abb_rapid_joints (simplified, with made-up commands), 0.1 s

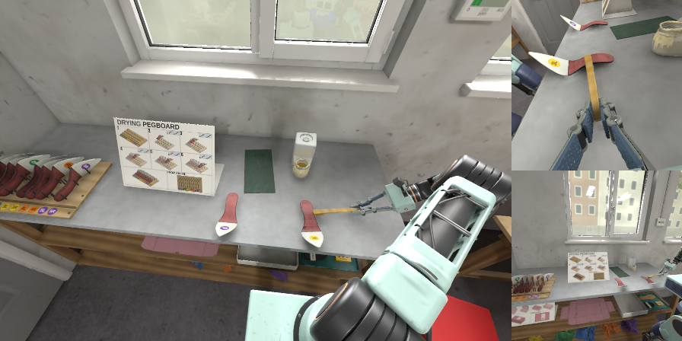R joints 44 80 0 56 32 90 21, 462 -209 41, -7 81 -59, 99 15 8, 13. Torso joints 408. Base. Head 6 49. Camera -2 143 762, 66 7 -75, 10 -99 0
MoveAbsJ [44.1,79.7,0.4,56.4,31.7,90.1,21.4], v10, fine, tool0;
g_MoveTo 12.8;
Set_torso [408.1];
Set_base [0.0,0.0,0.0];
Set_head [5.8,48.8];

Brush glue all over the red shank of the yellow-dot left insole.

MoveAbsJ [43.1,76.4,0.9,63.6,32.3,86.1,20.3], v300, fine, tool0;
g_MoveTo 9.1;
Set_base [0.0,0.1,0.0];
Set_head [5.6,48.7];
